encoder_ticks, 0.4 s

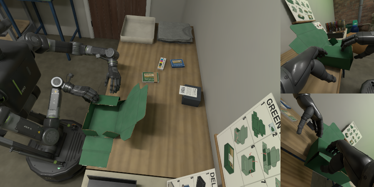R joints 34 -1 -79 113 -46 -108 59, 392 61 882, 56 -18 -81, 82 -1 58, 58, tips 15 11 124, 21 83 125, 4 85 125, -13 83 122, -27 86 110. L joints 40 43 -30 90 106 -70 -30, 471 158 892, -24 -53 -82, -56 76 -32, 88, tips 15 5 125, 21 -98 126, 4 -99 126, -13 -99 121, -27 -97 106. Torso joints 264. Base. Camera 701 -602 1822, -2 62 -78, 100 9 4
2440,2035,1154,3331,1528,815,2718,58,15,11,124,21,83,125,4,85,125,-13,83,122,-27,86,110,2502,2537,1707,3067,3258,1252,1710,88,15,5,125,21,-98,126,4,-99,126,-13,-99,121,-27,-97,106,264,0,0,2048

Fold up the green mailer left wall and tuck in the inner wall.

2440,2035,1155,3331,1531,815,2718,57,15,11,124,21,83,125,4,81,124,-13,83,122,-27,86,110,2465,2567,1683,3080,3245,1349,1991,88,15,5,125,21,-98,126,4,-99,126,-13,-99,121,-28,-99,106,263,0,0,2048
